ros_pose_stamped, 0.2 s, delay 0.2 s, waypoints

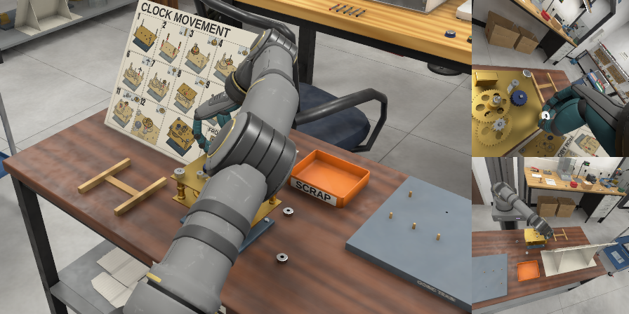R 505 289 121, 2 0 -100, -45 89 -1, 12, tips 13 26 104, 20 51 105, 5 50 105. Base. Camera -143 -296 702, 63 52 -57, 63 -78 -1
pose: {position: {x: 0.5051, y: 0.2895, z: 0.1205}, orientation: {x: -0.233, y: 0.972, z: -0.003, w: 0.010}}
gripper: {position: 0.0118}
thumb: {thumb_x: 0.0129, thumb_y: 0.0258, thumb_z: 0.1044}
index: {index_x: 0.0200, index_y: 0.0508, index_z: 0.1047}
middle: {middle_x: 0.0053, middle_y: 0.0496, middle_z: 0.1049}
base: {forward: 0.0000, left: 0.0000, turn_left: 0.000}

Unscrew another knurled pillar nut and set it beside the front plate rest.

pose: {position: {x: 0.5036, y: 0.2882, z: 0.1185}, orientation: {x: 0.077, y: 0.997, z: -0.004, w: 0.002}}
gripper: {position: 0.0185}
thumb: {thumb_x: 0.0124, thumb_y: 0.0224, thumb_z: 0.1046}
index: {index_x: 0.0200, index_y: 0.0535, index_z: 0.1046}
middle: {middle_x: 0.0053, middle_y: 0.0536, middle_z: 0.1046}
base: {forward: 0.0000, left: -0.0001, turn_left: 0.000}
